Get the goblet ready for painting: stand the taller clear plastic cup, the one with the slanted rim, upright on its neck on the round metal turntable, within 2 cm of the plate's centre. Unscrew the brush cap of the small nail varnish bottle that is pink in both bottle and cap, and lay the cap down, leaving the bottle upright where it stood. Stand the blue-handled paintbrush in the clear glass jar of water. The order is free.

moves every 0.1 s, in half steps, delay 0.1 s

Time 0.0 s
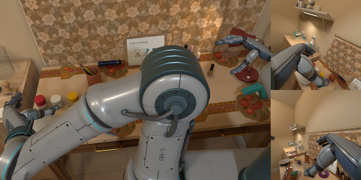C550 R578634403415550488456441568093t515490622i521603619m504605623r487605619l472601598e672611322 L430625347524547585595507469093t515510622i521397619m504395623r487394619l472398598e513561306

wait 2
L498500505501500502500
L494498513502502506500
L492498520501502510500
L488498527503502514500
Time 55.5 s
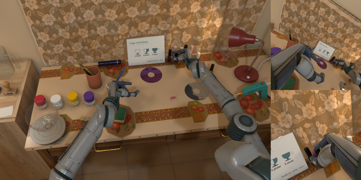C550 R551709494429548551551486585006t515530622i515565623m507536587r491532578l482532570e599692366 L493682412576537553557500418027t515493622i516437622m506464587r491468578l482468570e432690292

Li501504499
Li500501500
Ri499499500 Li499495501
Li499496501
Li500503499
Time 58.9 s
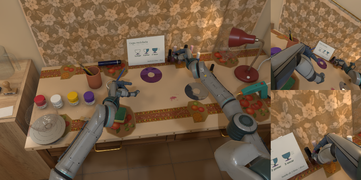C550 R551709494429548551551486585000t516542622i516564622m507535581r492528568l483530558e599692366 L493682412576537553557500418026t515493622i516440622m506464587r491468578l482468570e432690292

Rm500499496r500500497l500500499 Li500503499
hold
Rm500499496r500500497 Li500501500
Rm500499496 Li499496501
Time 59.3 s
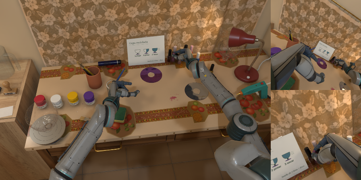C550 R551709494429548551551486585000t516542622i516564622m507535577r492528565l483531556e599692366 L493682412576537553557500418026t515493622i516441621m506464587r491468578l482468570e432690292

hold
Rm500499496 Li501503499
Li501504499
Rm500499496 Li500501500
Li499495501
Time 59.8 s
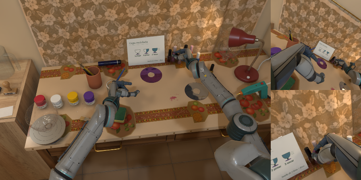C550 R551709494429548551551486585000t516542621i516564622m507533572r492528564l483531556e599692366 L493682412576537553557500418026t515493622i517441621m506464587r491468578l482468570e432690292

Li499496501
Li500503499
hold
Li500501500
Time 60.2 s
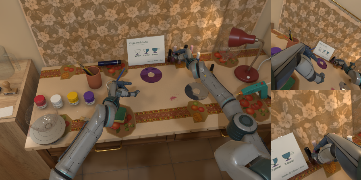C550 R551709494429548551551486585000t516542621i516564622m507533570r492528564l483531556e599692366 L493682412576537553557500418026t515493622i516439622m506464587r491468578l482468570e432690292

Li499495501
Li499496501
Li501503499
Li501504499
Li500501500
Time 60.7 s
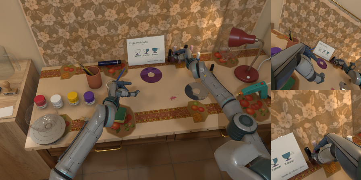C550 R551709494429548551551486585000t516542621i516564622m507533570r492528564l483531556e599692366 L493682412576537553557500418027t515493622i516438622m506464587r491468578l482468570e432690292

Li499495501
R501500502t503512495 Li499496501
R500492500 Li500503499
R499482496t503509496i500491498
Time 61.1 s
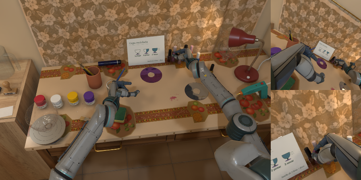C550 R551709494429548551551486585000t516542622i516564622m507533570r492528564l483531556e599692366 L493682412576537553557500418028t515493622i516437622m506464587r491468578l482468570e432690292

R502474493t502505498i500496499r500501499 Li500501500
R501474489m500500502r500501500l501500503 Li499496501
R499476479t501505498m500500503r500501501l501500504
R496480463499498498500m500500504 Li501503499
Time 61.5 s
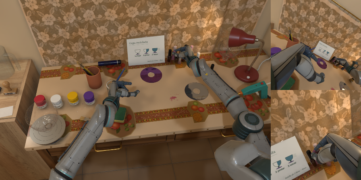C550 R551703492429548551551486585000t517542622i515565622m507533571r492529565l483531557e604689367 L493682412577537553557500418027t515493622i516437622m506464587r491468578l482468570e432690292

R494486447r500500501 Li501504499
R492492433498498501500t501506498i501493499m500500501r499500499 Li500501500
R488496424498492501500t501508497i501492499m500500499r499500497l501501500e578496486 Li499495501
R485498419500484500500t501509496i501490498m500500498e573504483 Li499496501
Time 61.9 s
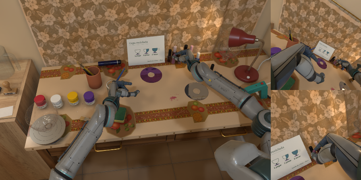C550 R549701480428548550550486585000t517541622i516565622m507533574r492529567l483530559e621686365 L493682412577537553557500418026t515493622i516439622m506464587r491468578l482468570e432690292

R481500414500476500500t501511496i501489498m500500497l501500499 Li500503499
R477502409498470501500t501512495i502488497r500500497
R474502405498468501500 Li500501500
R473504404500466500500t501513495i502487497 Li499496501
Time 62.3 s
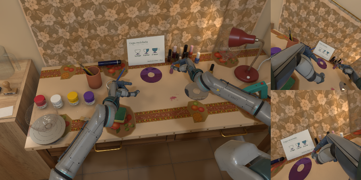C550 R545701460421548537535486593000t517542622i516564622m507533571r492529565l483531557e636686361 L493682412577537553557500418026t515493622i516441621m506464587r491468578l482468570e432690292

R474504407500466500500e545498476
R474502405498464501500e542498475 Li501503499
R472500406498464501500 Li501504499
R472502406500466500500 Li500501500
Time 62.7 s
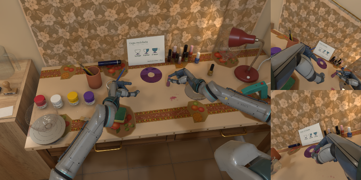C550 R539701439414548516511486598000t516542622i516564622m507533571r492529565l483531557e647685356 L493682412577537553557500418026t515493622i516440622m506464587r491468578l482468570e432690292

R474502412500468500500 Li499495501
R478500423500470500500 Li499496501
R484500440500478500500 Li500503499
R488500460500484500500
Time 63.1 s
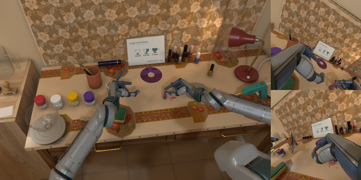C550 R534702420413548498490486599000t516542622i516564622m507533571r492529565l483531557e652682352 L493682412577537553557500418028t515493622i516437622m506464587r491468578l482468570e432690292

R492500477t501510496i501490498m500499499l500501500 Li500501500
R496500493t500506498i500495499 Li499495501
Rm500500502r500500499l501500502 Li499496501
Rm500500503r500500501l501500503 Li501503499
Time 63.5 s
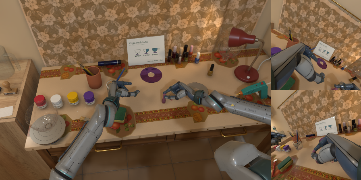C550 R532702416413548493485486598000t516541622i516564622m507533571r492529564l483531556e653680351 L493682412576537553557500418028t515493622i516437622m506464587r491468578l482468570e432690292

Rm500500503l501500504 Li501504499
Rm500500503r499500501 Li500501500
Li499495501
Li499496501
Li500503499
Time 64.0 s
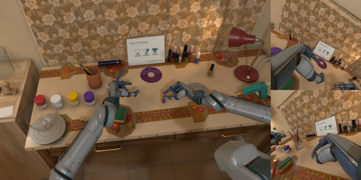C550 R532702416413548493485486598000t516541622i516564622m507533573r492529567l483531559e653680351 L493682412576537553557500418027t515493622i516438622m506464587r491468578l482468570e432690292

hold
Li500501500
Li499496501
hold
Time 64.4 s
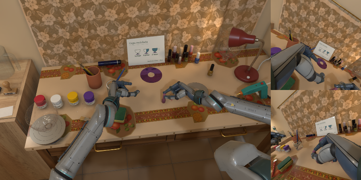C550 R532702416413548493485486598000t516541622i516564622m507533573r492529567l483531559e653680351 L493682412576537553557500418026t515493622i516439622m506464587r491468578l482468570e432690292

Li501503499
Li501504499
Li500501500
Li499495501
Li499496501
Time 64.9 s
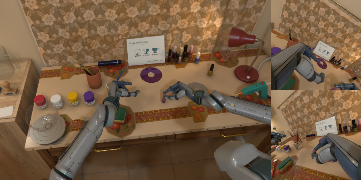C550 R532702416413548493485486598000t516541622i515564622m507533574r492529567l483531559e653680351 L493682412576537553557500418026t515493622i516439622m506464587r491468578l482468570e432690292

Li500503499
hold
Li500501500
Li499495501
Li499496501
